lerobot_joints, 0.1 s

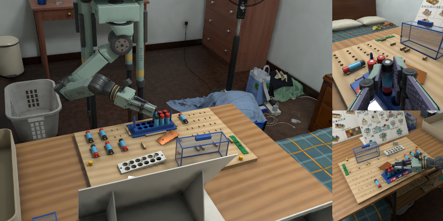R joints 94 51 -82 130 -86 50 -28, 693 15 104, 60 75 -26, 78 -63 0, 17. Torso joints 588. Base. Camera 1818 -359 833, -79 31 -53, 34 94 4
{"j1.pos": 93.7, "j2.pos": 51.3, "j3.pos": -81.8, "j4.pos": 130.4, "j5.pos": -85.8, "j6.pos": 50.4, "j7.pos": -28.3, "grip.pos": 14, "t1.pos": 587.7, "forward.pos": 0.0, "left.pos": 0.0, "turn_left.pos": 0.0}

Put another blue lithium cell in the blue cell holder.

{"j1.pos": 93.9, "j2.pos": 51.0, "j3.pos": -82.1, "j4.pos": 130.4, "j5.pos": -86.0, "j6.pos": 50.3, "j7.pos": -28.9, "grip.pos": 10, "t1.pos": 587.7, "forward.pos": 0.0, "left.pos": 0.0, "turn_left.pos": 0.0}
